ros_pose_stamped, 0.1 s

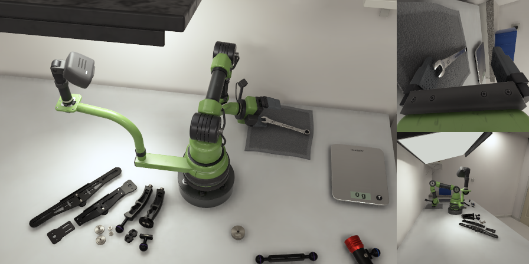R 270 -177 67, 27 -90 -34, -4 -37 93, 94. Camera -800 -127 1240, 63 12 -77, 16 -99 -2
pose: {position: {x: 0.2698, y: -0.1775, z: 0.0666}, orientation: {x: 0.817, y: 0.063, z: 0.124, w: 0.559}}
gripper: {position: 0.0940}

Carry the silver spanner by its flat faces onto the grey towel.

pose: {position: {x: 0.2701, y: -0.1733, z: 0.0666}, orientation: {x: 0.817, y: 0.063, z: 0.124, w: 0.559}}
